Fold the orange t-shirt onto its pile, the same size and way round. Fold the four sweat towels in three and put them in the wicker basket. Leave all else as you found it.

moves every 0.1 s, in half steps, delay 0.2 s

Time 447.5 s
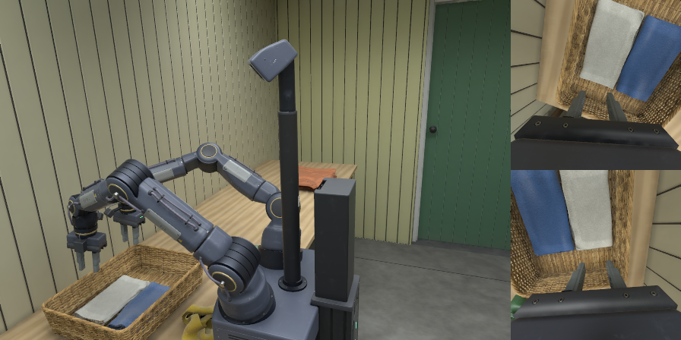C516 R371661564491600503409490539039e449588587 L351661518489599501598511484040e414572471

B500490500
R502498500 B501479500
L504498506500500500500 B502468499
R504498506 L504498506 B502457499
B503448499
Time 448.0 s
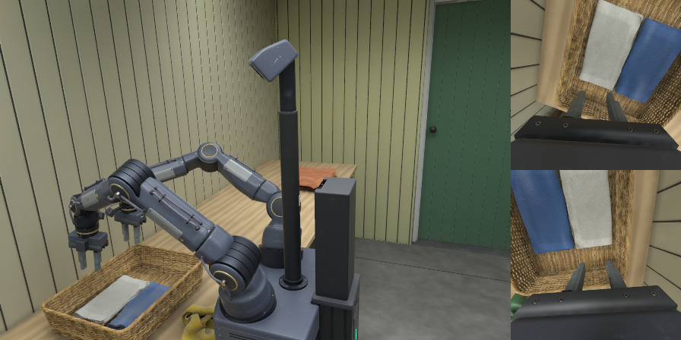C516 R372661567491600504409490539039e451588591 L353661521489599502598511484040e416572475

B503442499
B503437498
B503433499
B503429499
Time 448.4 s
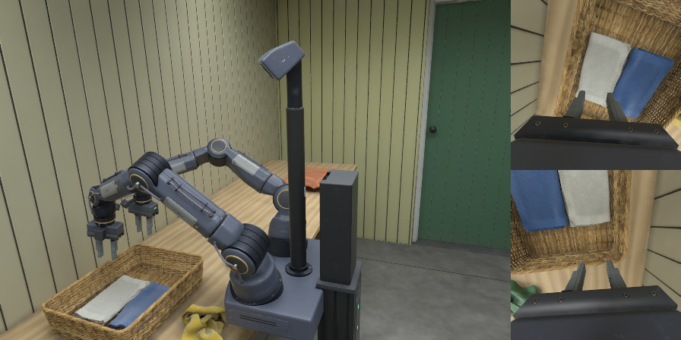C516 R379661588491600504409490540039e458588611 L360661541489599502598511484040e422572494

B503429499
B503431498
B504436498
B503441499
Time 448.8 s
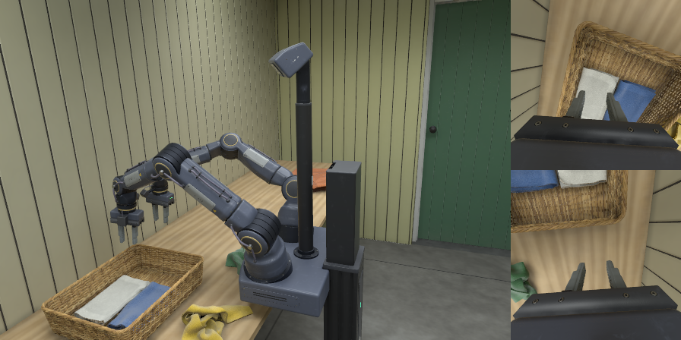C516 R389661615491600504409490540039e468588638 L370661569489599502598511484040e432572522

B503447499
B502456499
B502466499
B501476499
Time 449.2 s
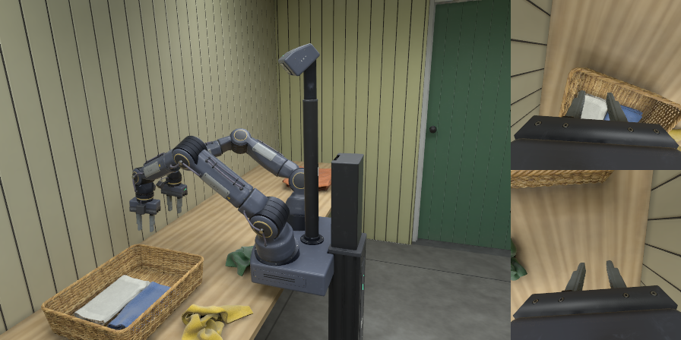C516 R398661639491600503409490540039e477588661 L378661593489599501598511483040e441572545

B501487500
hold
hold
hold
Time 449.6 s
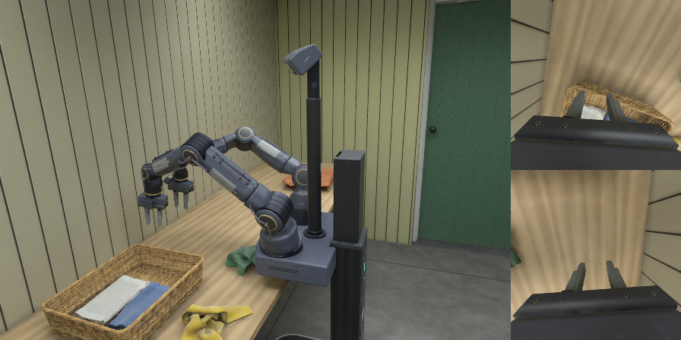C516 R402661650491600503409490541039e481588672 L382661604489599501598511483040e444572556

hold
hold
hold
hold
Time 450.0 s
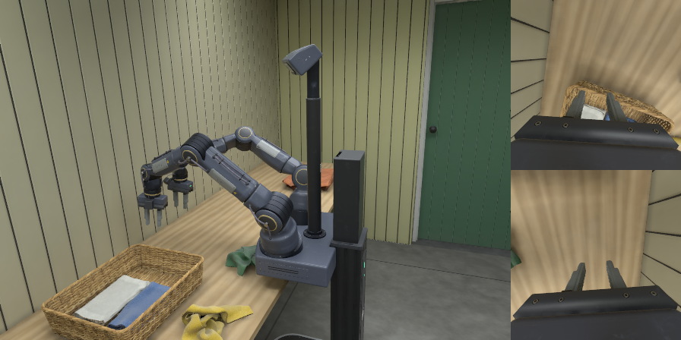C516 R402661649491600504409490540039e481588671 L382661603489599502598511483040e444572556

R504498502 L504496500500496500500
R506498504 L506496498500492502500
R510496505498500500500 L510494497500488502500
R512496505 L512492497498486502500
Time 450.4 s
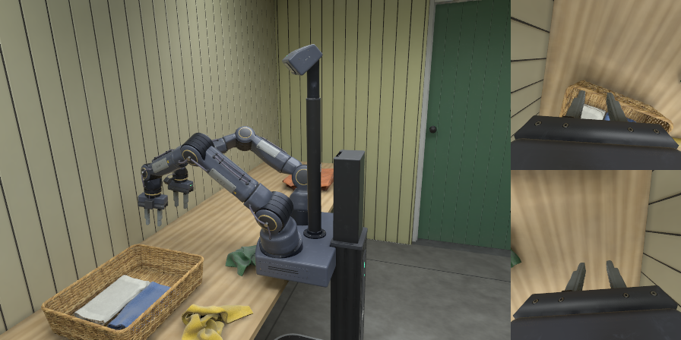C516 R402661650491600504409490541039e481588672 L382661603489599502598511485040e444572556

R513496507498498500500 L514492497498482502500
R513496509 L514492497498480502500
R517494511498500500500 L516492497498476504500
R519494511496500500500 L518492495498472504503
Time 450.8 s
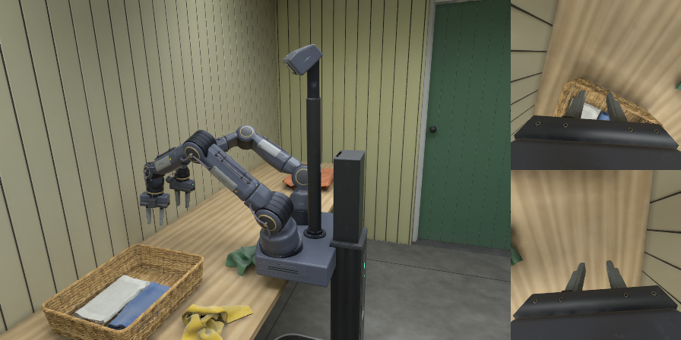C516 R404660651491600502409491540039e482587673 L384660603488599500599512496040e446570556

R521494514496498500500 L522490496498468504500
R523494514496498500500 L524490496498466504500
R523492514496498500500 L524490498498466504500
R523492516496498500500 L526492496498462504500
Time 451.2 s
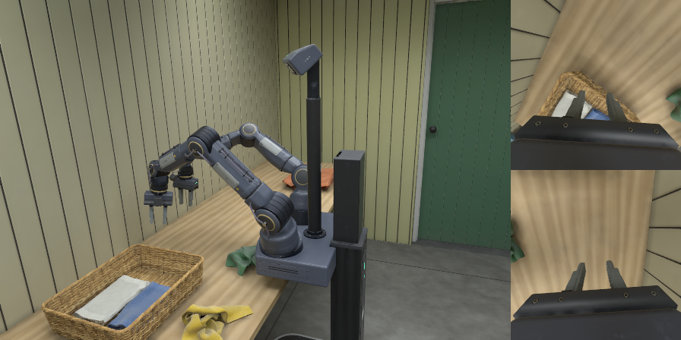C516 R407659654491600500408492539039e486585677 L388658602485599496598515516040e450567558

R523494516496498500500 L526492498498462504500
R525494516496500500503 L526494498496460504500
R525494516496498500500 L526494498496460506500
R525494516496498500500 L528496500498462506500
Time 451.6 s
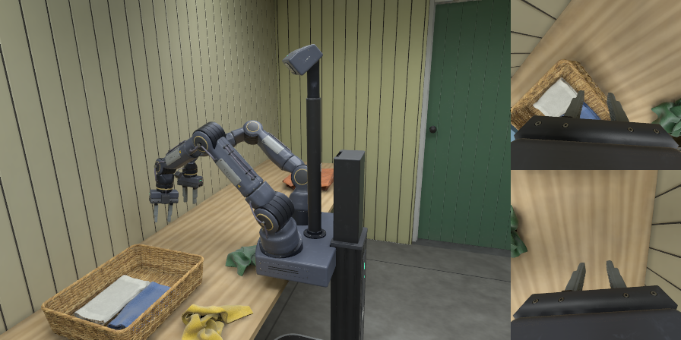C516 R412658657491600497408492539039e490583681 L392657602484598490589518541043e454564560

R525494516496498500500 L528496500498462504500
R525494514496498500500 L528496498498462504503
R523494514496498500500 L528496500496460504500
R523494514496498500500 L528496502496462504500
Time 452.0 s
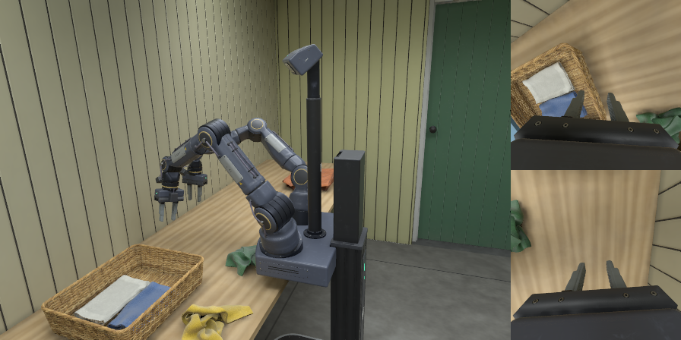C516 R417657660490599494408493538039e495581685 L398656602484597484573522564043e458562564

R525494516496500500500 L528498502496462504500
R525494516496498500500 L528500500494462502500
R525494516496498500500 L530502502492462501500
R525496514496498500500 L530502504490462501500
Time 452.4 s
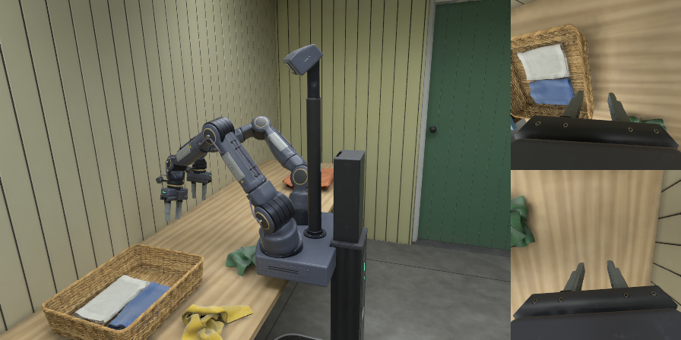C516 R422656664490599491407494537042e500579688 L403656602486596477552526581046e462561568

R525496514496498500500 L531504506490462499500
R525494516496498500500 L533504508490462499500
R525494516496496500500 L533508508488462499500
R525496516496496498500 L533508510488464499500
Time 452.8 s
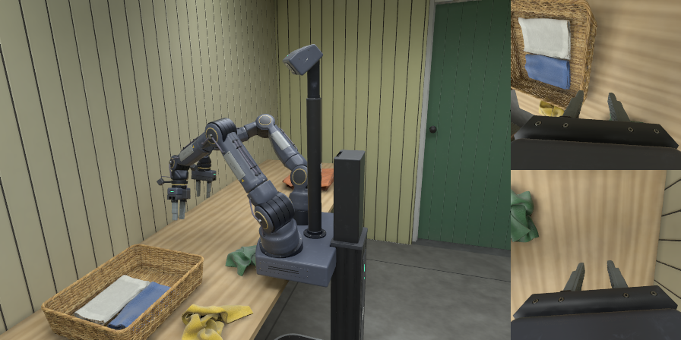C516 R426656667490599488407495536042e506577691 L409657603494595468528532590046e463562574

R523496516496496498500 L535510511490462499500
R523496514496496500500e521506518 L533510514490462499500
R525494516494496500500e523504518 L535514513490462499500
R525494516e523502514 L535516513490462499500
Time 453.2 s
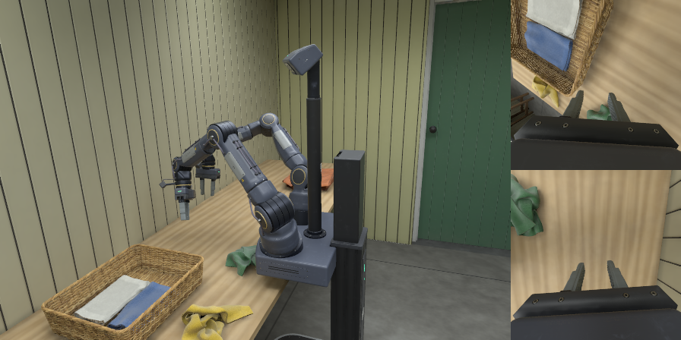C516 R431655671491598485406496533042e510577694 L416659606505592460504539592046e464566581

R525494514496498500500e521500510 L535514511490464499500
R525496514496496500500e521500510 L535514511490462499500
R525496514496496498500 L535514513490464499500
R525496514496496498500 L533516514490464499500
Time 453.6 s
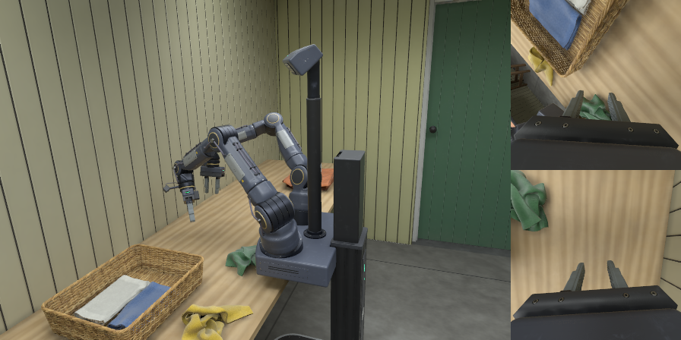C516 R436654674491598481405497531042e516577697 L423662609517588456480547586046e463570588

R525496514496496500500 L535518511488462499500
R525496514496496500500 L535518507490462499500
R525496510496496500500 L535518507490462499500
R525496510494498500500 L535518507490462499500
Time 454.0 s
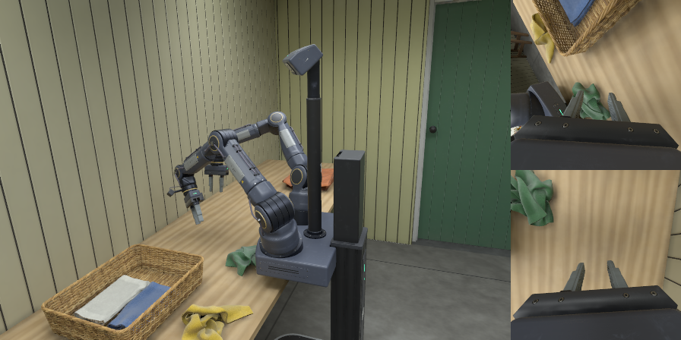C516 R441654678492597478404498528042e521576698 L430665612529584455458553573046e463574592

R527498510496498500500 L535520507492462495500
R527498510496496498500 L536520505495462492500
R527498508496494498500 L536522503497462490500
R527498506496494500500 L536522505497462490500
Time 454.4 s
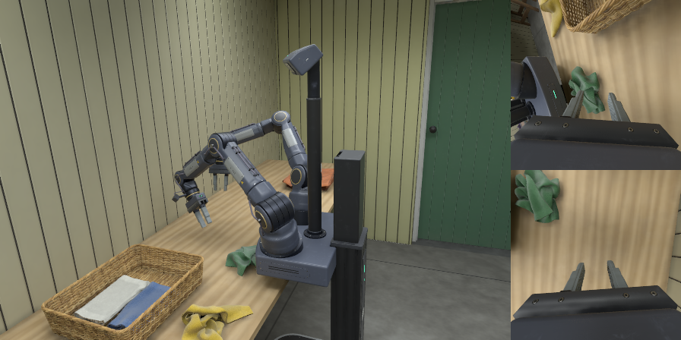C516 R446654681492596474404499527042e526575700 L437670614543581460442559556046e462578595

R529498506496494500500 L536526505497462488500
R529498506494496500500 L536528505497462490500
R528498504494496500500 L534530505497462490500
R528498502496494502500 L534528505497464490500
